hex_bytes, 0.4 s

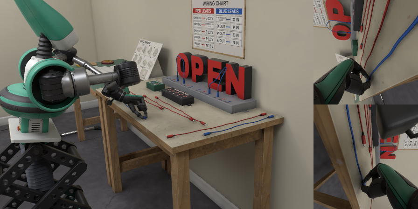R -101 566 1551, 45 70 -55, 81 -5 59, 0, tips 14 38 124, 16 59 126, 6 45 63, -10 43 56, -22 42 51. L -253 563 1867, -40 71 58, -81 3 -59, 1, tips 15 -36 123, 16 -59 125, 6 -45 65, -10 -43 57, -21 -41 52. Base. Camera 578, -2 31 95, 100 6 0

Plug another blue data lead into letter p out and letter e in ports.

7288837847E18CB884FFF8008008008008008008008008008008008008008008007AB7976EE7F58D87B1FFF800800800800800800800800800800800800800800800800800800
